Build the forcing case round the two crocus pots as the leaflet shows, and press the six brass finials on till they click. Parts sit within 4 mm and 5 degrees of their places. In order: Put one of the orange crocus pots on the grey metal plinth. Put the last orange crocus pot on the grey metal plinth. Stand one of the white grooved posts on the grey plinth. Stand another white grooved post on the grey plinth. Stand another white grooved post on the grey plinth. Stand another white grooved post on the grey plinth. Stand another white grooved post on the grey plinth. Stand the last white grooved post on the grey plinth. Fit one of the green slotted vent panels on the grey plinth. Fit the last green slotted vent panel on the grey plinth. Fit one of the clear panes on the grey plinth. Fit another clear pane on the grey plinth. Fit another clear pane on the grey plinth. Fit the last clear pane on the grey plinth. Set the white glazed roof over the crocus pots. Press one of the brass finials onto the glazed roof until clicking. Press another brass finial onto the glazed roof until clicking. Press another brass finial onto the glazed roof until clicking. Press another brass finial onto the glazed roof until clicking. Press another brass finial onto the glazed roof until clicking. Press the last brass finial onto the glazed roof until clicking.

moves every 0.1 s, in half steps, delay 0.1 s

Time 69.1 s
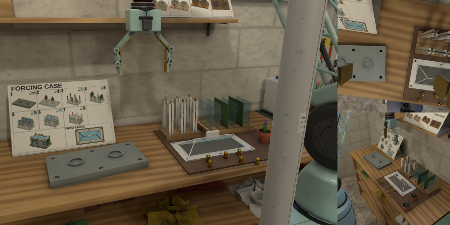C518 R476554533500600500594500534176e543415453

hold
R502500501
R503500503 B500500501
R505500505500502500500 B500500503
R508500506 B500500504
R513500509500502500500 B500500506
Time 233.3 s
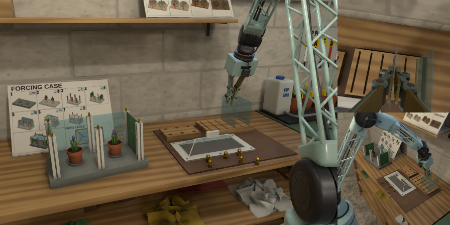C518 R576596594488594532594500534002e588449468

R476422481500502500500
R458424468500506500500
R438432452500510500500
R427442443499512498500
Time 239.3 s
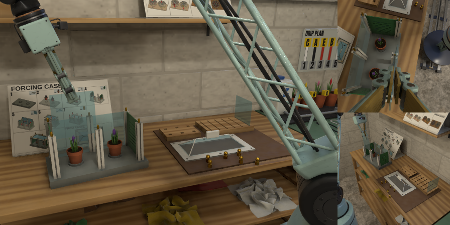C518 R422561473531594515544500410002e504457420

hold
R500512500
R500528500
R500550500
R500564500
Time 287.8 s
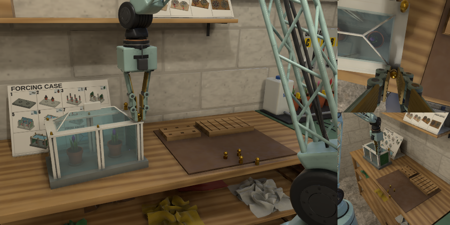C518 R473584499500600500589500545026e547440429

hold
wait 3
R500492500
R502480499
R511462501
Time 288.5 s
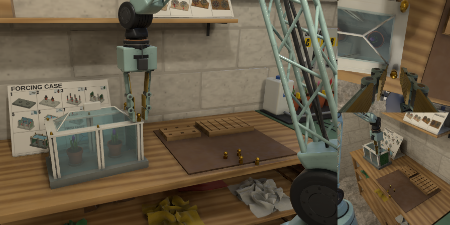C518 R473583499500600500589499545032e548439428

R522454505
R542460510
R561478513
R585500515
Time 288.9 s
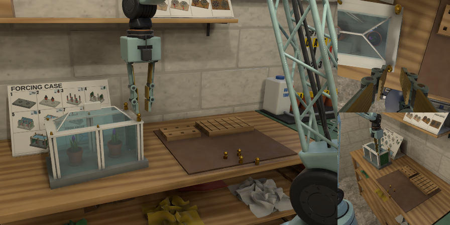C518 R479575500500600501589500545032e555436425

R600518517
R604528518499502498500
R602534519
R602536519
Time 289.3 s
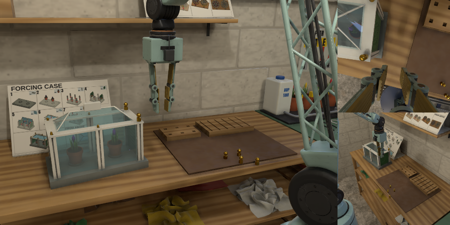C518 R499579503499600499590501544032e564434424

R604538516
R603540514
R601542515
R601542513
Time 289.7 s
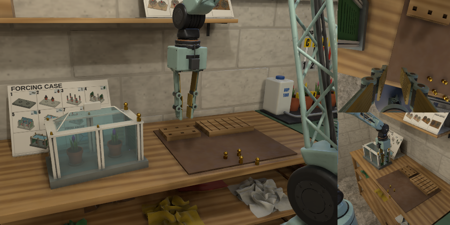C518 R520587506498600499590502544032e570434424

R601542513
R600546511
R596552512
R589560510501502496500
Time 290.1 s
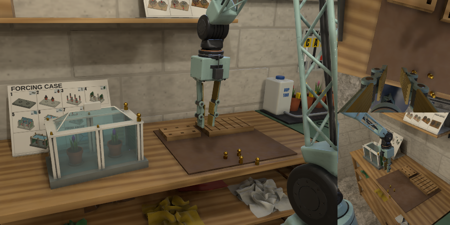C518 R541596509498600499590502544032e576434428

R581568508
R562578507
R540576504
R519560503
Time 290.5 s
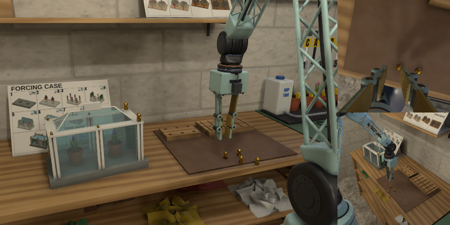C518 R556611511498600498590503543032e577437439

R507538502
R500518500
R499506498
hold
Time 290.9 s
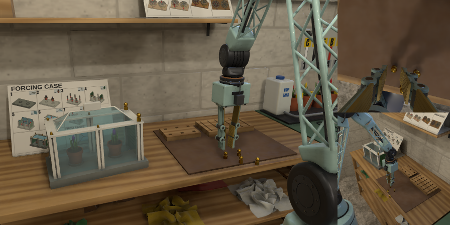C518 R557618511500600499590501544032e576439443

hold
hold
R501510502
R499522502502498499500
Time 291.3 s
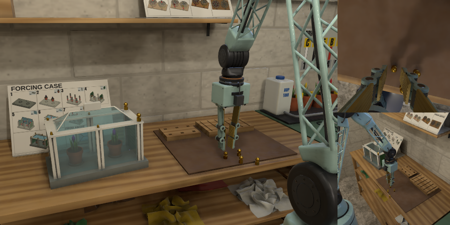C518 R558618511500600499590500544032e576439444

R499538502
R500544500
R500540500
R499528498
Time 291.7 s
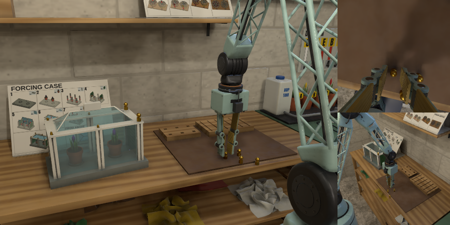C518 R557627511500600500590500544032e574442451

R500512500
R501504502
hold
R500500500500500500468
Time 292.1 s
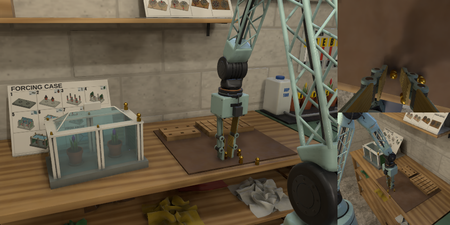C518 R557629511500600500590500544032e573443452

hold
hold
hold
hold
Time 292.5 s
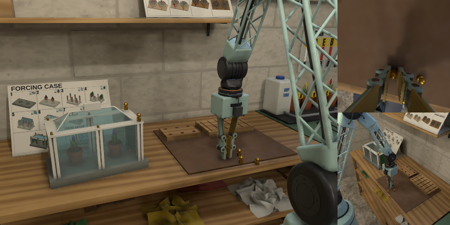C518 R557628511500600500590500544015e573443452

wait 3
R500488500
R496472499
R484446500
R469428502
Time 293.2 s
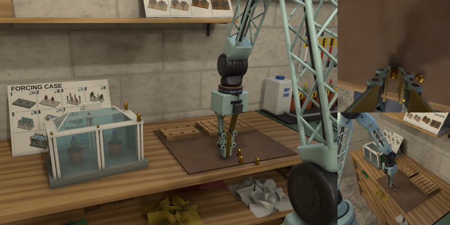C518 R556623511500600501590500544015e574440447

R449420503
R431422506
R417426505
R411430507
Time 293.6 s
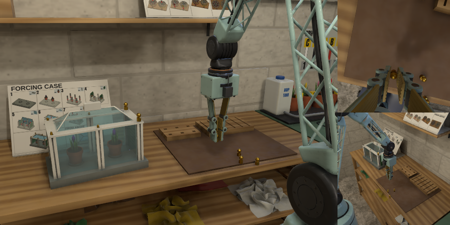C518 R543606512502600501590498544015e572436435

R406436506
R405442508
R403444509
R402446511
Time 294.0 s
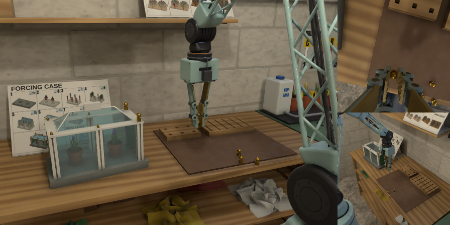C518 R524593514502600501590498544015e567436431

R400448512
R398452512
R398454512
R396458513
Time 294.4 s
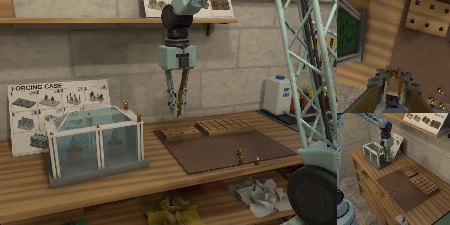C518 R503582516502600501590498544015e560437432

R394462513499500504500
R392464514
R391468512
R391474510
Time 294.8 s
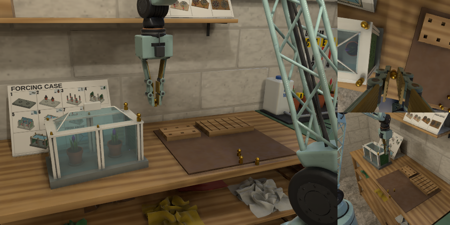C518 R481574519502600500590498544015e550441436

R389478504
R387480503
R386486499
R387490495
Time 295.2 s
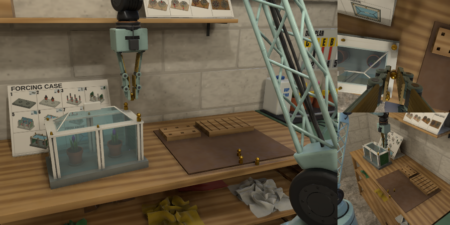C518 R459570519502600500590498544015e537447441

R386494493
R386500491
R389512488
R396524488
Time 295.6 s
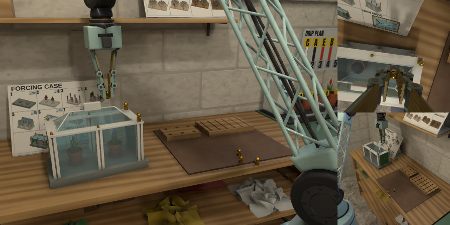C518 R435569517502600500590498544015e522455444

R419540490
R444550492
R472546497
R489534499
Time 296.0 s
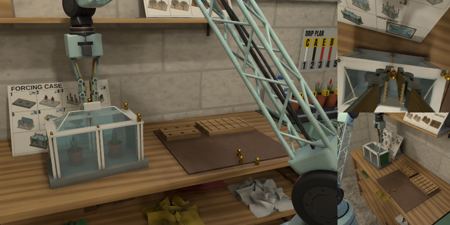C518 R423578516501600500590499544015e512461447

R498520501
R500508500
hold
hold
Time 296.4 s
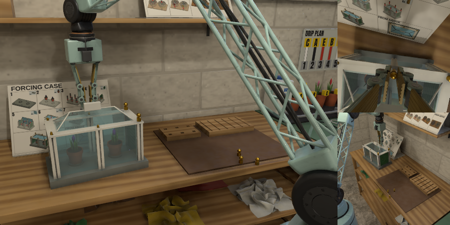C518 R423580516500600500590500544015e513461447

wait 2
R500504500
R500508500
R500512500
R500512500
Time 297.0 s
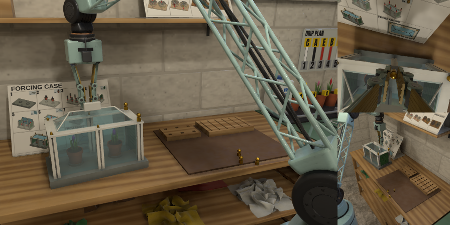C518 R423581516500600500590500544015e512461447

R500510500
R500510500
R500510500
R500510500
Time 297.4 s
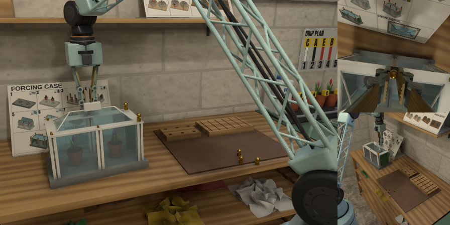C518 R423584516500600500590500544015e512462448

R500508500
R500510500
hold
hold
R500500500
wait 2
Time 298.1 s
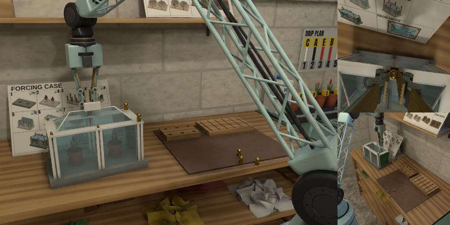C518 R423585516500600500590500544015e512462448

hold
R500500500500500500517
hold
hold
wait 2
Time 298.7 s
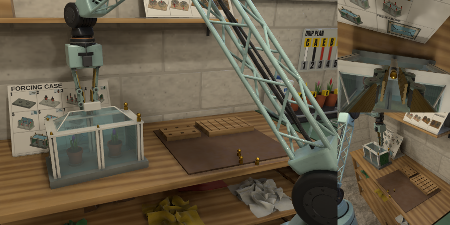C518 R423585516500600500590500544032e512462448

hold
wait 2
R500492500
R502480499
R510456499
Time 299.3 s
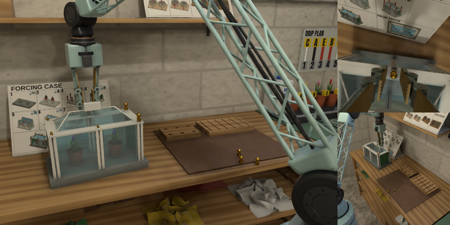C518 R423583516500600500590500544032e512461447

R523438500
R546434500
R568446501
R592466503
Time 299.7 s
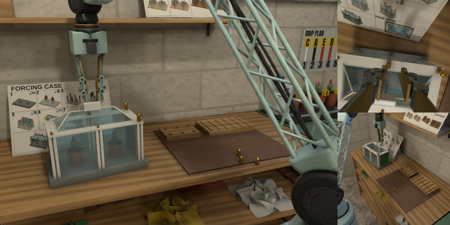C518 R431571516499600501590500544032e521455444

R606480501498500499500
R614494499
R613504497
R611512498
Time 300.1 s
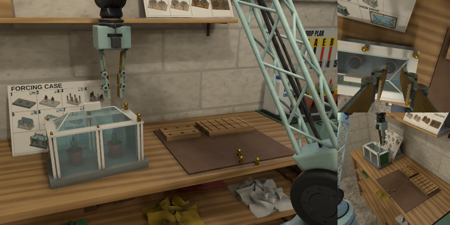C518 R454569515498600500590502544032e537446439

R611516496
R612518493
R611520491
R611522491
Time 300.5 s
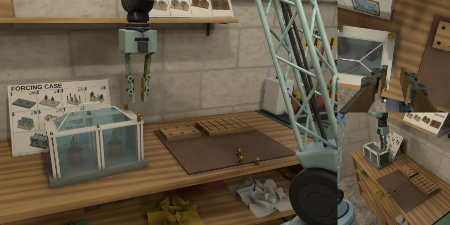C518 R477573514498600500590502544032e550440433

R609524490
R610526486
R608528486
R608532484
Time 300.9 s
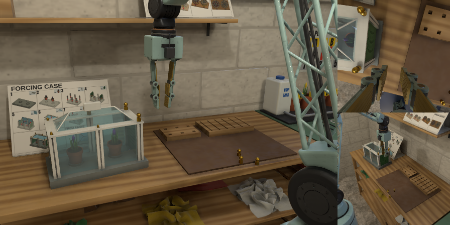C518 R500578511498600500590502544032e562436428

R606534485
R605536483
R606536485
R606538485
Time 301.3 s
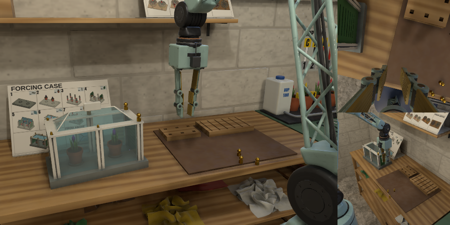C518 R522585508498600500590502544032e571433424

R604540487
R604542487
R602544488
R602546488
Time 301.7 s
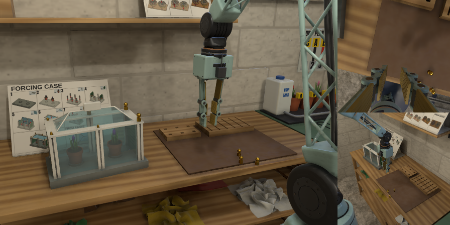C518 R543594505498600499590503544032e577432422

R600550488
R597558491
R591564491
R575568493
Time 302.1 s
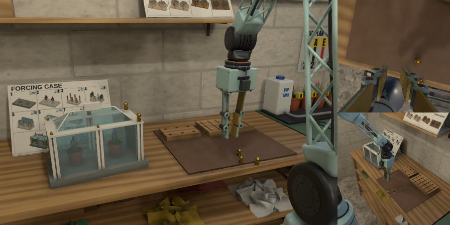C518 R563606503497600499590503544032e582433427

R556568493
R531556498
R512540499
R502520501
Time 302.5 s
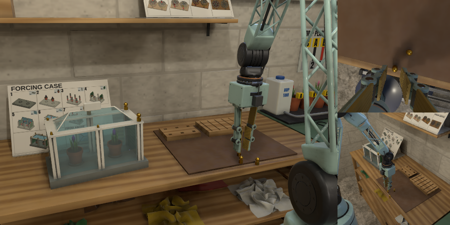C518 R571617502498600499590502544032e583436436

hold
hold
hold
hold
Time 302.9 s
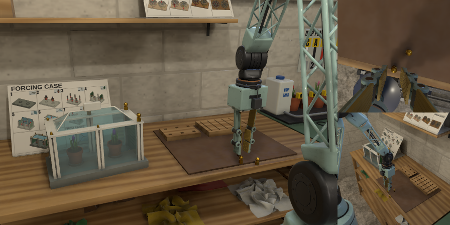C518 R571618502500600500590500544032e582436437

R500510500
R500520500
R500536500
R502544499
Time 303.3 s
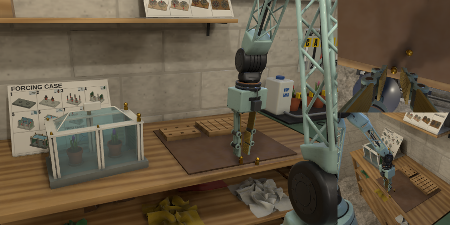C518 R571622502500600499590500544032e582437441

R502542499
R500528500
R499512498502500499500
hold
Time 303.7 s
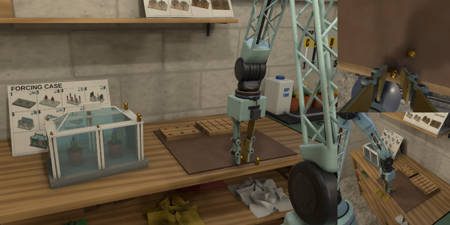C518 R571629502500600499590500544032e580440447

hold
hold
hold
R500500500500500500468
hold
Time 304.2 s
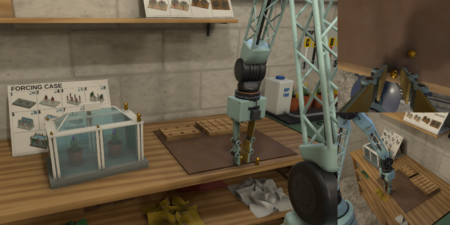C518 R571629502500600500590500544032e580440447

hold
hold
hold
hold
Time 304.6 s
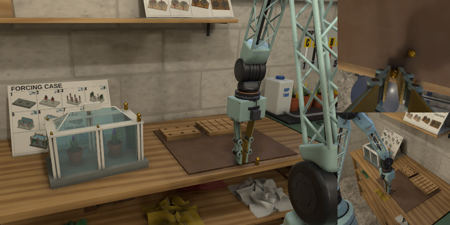C518 R571629502500600500590500544015e580440447

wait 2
R498486501
R496470501
R481448497
R461436494
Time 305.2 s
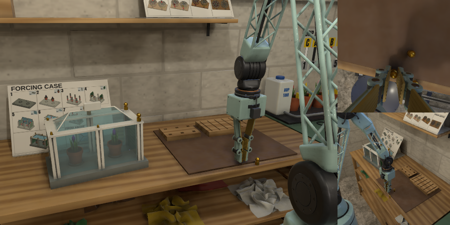C518 R570624502500600500590500544015e581437441

R435432488
R414438489
R401446487
R396452484
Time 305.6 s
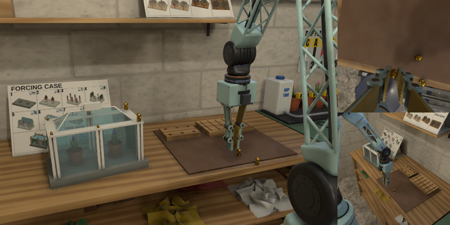C518 R556611500502600501590497544015e577434428

R394458482
R392462483
R392464481
R392466481
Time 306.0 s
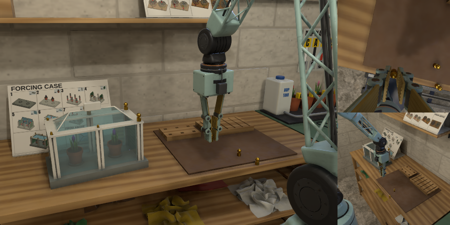C518 R534602496503600501590497544015e571433422

R392466481
R391466479
R393466479
R393466479
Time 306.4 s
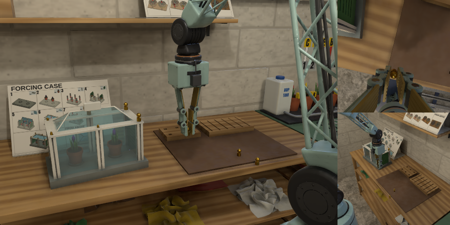C518 R512594492503600501590497544015e565433420

R392466481
R392464481
R390466481
R390466481
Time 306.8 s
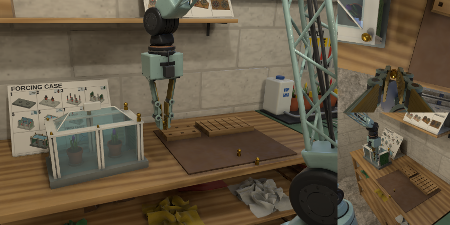C518 R490586488502600501590498544015e557435420

R390466483
R391466485
R389470488
R389474488
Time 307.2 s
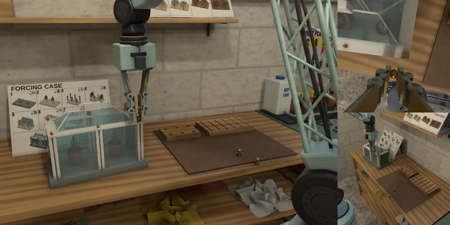C518 R467579485502600501590498544015e546438421

R389480488
R394488489
R413504492
R438520493
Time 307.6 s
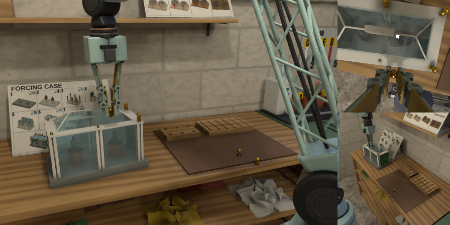C518 R446575482502600500590498544015e533443424

R467528498
R485528500
R498518501
hold
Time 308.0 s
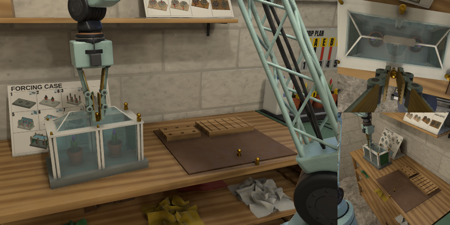C518 R439580482501600500590499544015e530445426

hold
hold
hold
R500504500
R499508498
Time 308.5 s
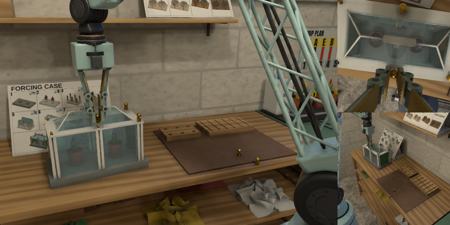C518 R439580482500600500590500544015e530445426

R499510498
R499510498
R500510500
R500512500
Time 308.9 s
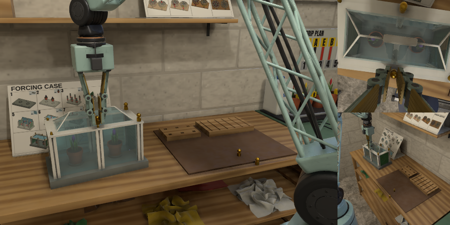C518 R439582482500600500590500544015e529445426

R500512500
R500510500
R500510500
R500510500
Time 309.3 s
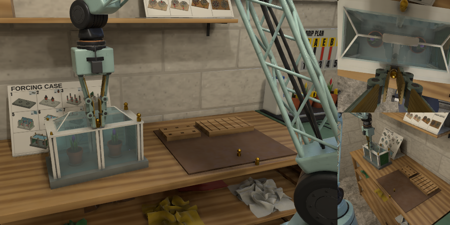C518 R439584482500600500590500544015e528446426

R500510500
hold
hold
hold
R500500500
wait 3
R500500500500500500517
hold
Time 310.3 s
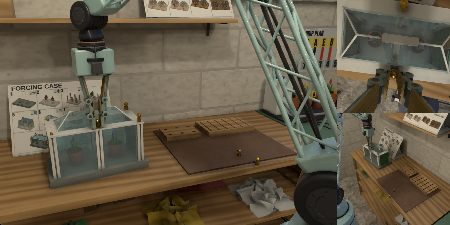C518 R439585482500600500590500544015e528446426

hold
hold
hold
hold
